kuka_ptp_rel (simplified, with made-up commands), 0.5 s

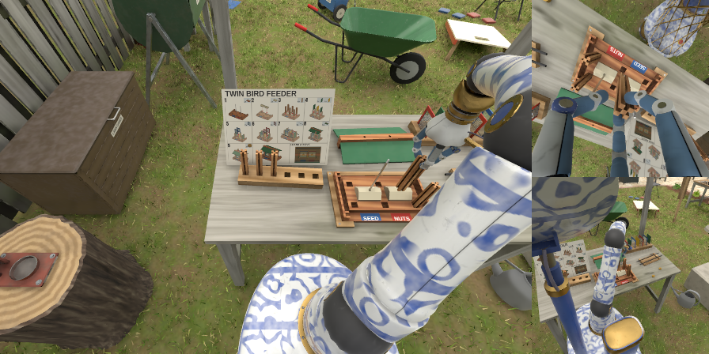R joints 49 23 16 91 -8 66 -119, 441 -285 1086, 0 -2 -100, 2 100 -2, 26, tips 0 -28 147, 16 6 147, -17 7 147. Torso joints 578. Base. Head 0 54. Camera 13 151 1593, 59 0 -81, 0 -100 0

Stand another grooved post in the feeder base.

PTP_REL {A1 0.54, A2 6.59, A3 0.73, A4 6.95, A5 -3.90, A6 -12.91, A7 3.37}
GRIP(11.4)
